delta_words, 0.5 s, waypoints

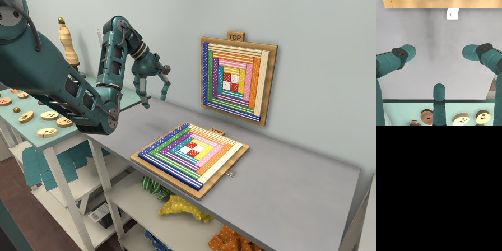R -142 339 748, 0 100 0, -93 0 -36, 69, tips 0 -43 153, 37 21 152, -37 21 152. Base. Camera 472, -2 52 86, 100 3 0

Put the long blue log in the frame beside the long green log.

R left 1 up 2 away 2 tipaway 0 open 1t500500500i500500500m500500500 B500500500
